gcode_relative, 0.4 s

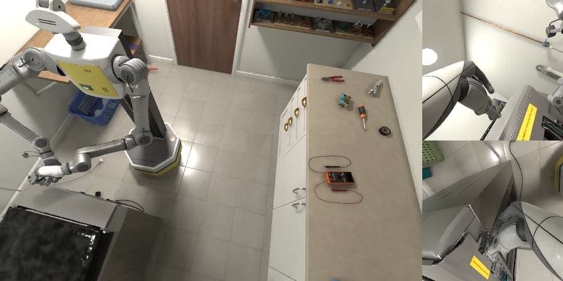R 598 -217 -10, 84 54 1, 1 1 -100, 0, tips 18 41 123, 19 59 124, 7 47 75, -11 44 66. L 636 -180 120, 71 -53 -47, -7 62 -78, 5, tips 17 -36 122, 18 -66 123, 7 -47 80, -11 -44 71. Base. Camera 708 713 1090, -44 -7 -90, -17 99 1

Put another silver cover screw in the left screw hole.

T2 G91 G1 X-26.3 Y27.1 Z1.6 A-9.8 B-9.9 C1.2 S4.3
